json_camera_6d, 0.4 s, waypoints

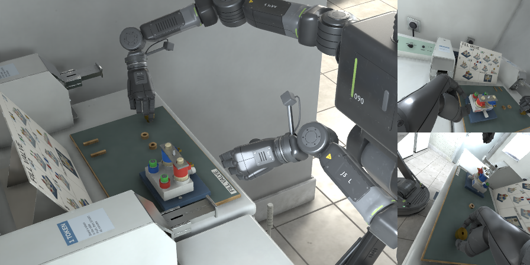R -147 -55 1956, 4 80 59, 21 57 -79, 14, tips 15 26 124, 15 67 125, 7 43 74, -10 40 66, -21 39 59. L 72 50 1502, -41 7 91, 85 -33 41, 6, tips 15 -31 124, 15 -63 126, 6 -43 74, -10 -40 66, -21 -39 59. Base. Camera 1141, -3 -81 -59
{"right": {"position": [-0.147, -0.055, 1.956], "rotation": [0.976, -0.156, 0.151, 0.214, 0.573, -0.791], "gripper": 0.014, "thumb": [0.015, 0.026, 0.124], "index": [0.015, 0.067, 0.125], "middle": [0.007, 0.043, 0.074], "ring": [-0.010, 0.040, 0.066], "little": [-0.021, 0.039, 0.059]}, "left": {"position": [0.072, 0.050, 1.502], "rotation": [-0.326, -0.942, -0.079, 0.851, -0.329, 0.411], "gripper": 0.006, "thumb": [0.015, -0.031, 0.124], "index": [0.015, -0.063, 0.126], "middle": [0.006, -0.043, 0.074], "ring": [-0.010, -0.040, 0.066], "little": [-0.021, -0.039, 0.059]}, "base": [0.000, 0.000, 0.000]}

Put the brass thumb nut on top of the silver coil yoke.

{"right": {"position": [-0.143, -0.068, 1.930], "rotation": [0.965, -0.184, 0.185, 0.258, 0.559, -0.788], "gripper": 0.000, "thumb": [0.017, 0.043, 0.120], "index": [0.018, 0.052, 0.121], "middle": [0.007, 0.043, 0.069], "ring": [-0.010, 0.040, 0.060], "little": [-0.020, 0.040, 0.055]}, "left": {"position": [0.072, 0.050, 1.502], "rotation": [-0.326, -0.942, -0.079, 0.851, -0.329, 0.410], "gripper": 0.007, "thumb": [0.016, -0.031, 0.124], "index": [0.015, -0.062, 0.125], "middle": [0.006, -0.043, 0.074], "ring": [-0.010, -0.040, 0.066], "little": [-0.021, -0.039, 0.059]}, "base": [0.000, 0.000, 0.000]}
